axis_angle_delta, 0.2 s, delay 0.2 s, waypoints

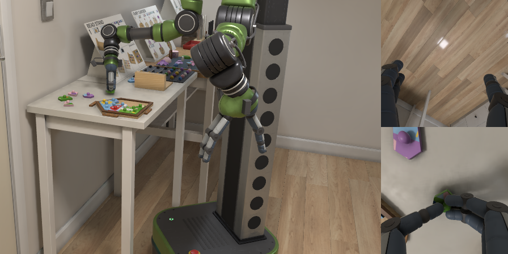R 381 -329 19, 1 5 -100, -24 -97 -5, 2, tips 0 -10 129, 12 9 131, -12 8 131. L 341 703 170, 0 0 -100, -100 0 0, 126, tips 0 75 145, 12 -74 147, -12 -74 147. Base. Camera 831 1563 589, -38 -86 -35, -92 38 6

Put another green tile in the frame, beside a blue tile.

right position: -0.7 4.1 2.7; rotation: 0.08 0.04 -1.00 5.0; gripper: 0.0; thumb: 0.0 0.2 -0.1; index: 0.0 -0.2 -0.1; middle: 0.0 -0.2 0.0
left position: 0.0 0.0 0.0; rotation: 0.67 -0.74 -0.02 0.1
base: 0.1 0.0 0.0
